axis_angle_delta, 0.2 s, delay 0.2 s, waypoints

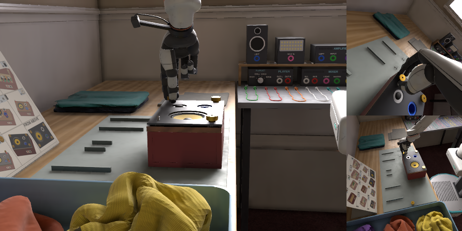R 606 -113 137, -1 0 -100, 36 -93 0, 27, tips 22 42 177, 34 90 178, 9 91 178, -14 57 93, -31 56 84. Base. Camera 257 999 347, 29 -93 -23, -96 -29 -2

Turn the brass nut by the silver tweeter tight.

position: 0.0 0.0 0.1; rotation: 0.02 -0.02 1.00 35.2; gripper: 2.6; thumb: -0.1 0.1 0.0; index: 0.0 -0.1 0.0; middle: 0.0 0.0 0.0; ring: 0.0 0.0 0.0; little: 0.0 0.0 0.0
base: 0.0 0.0 0.0
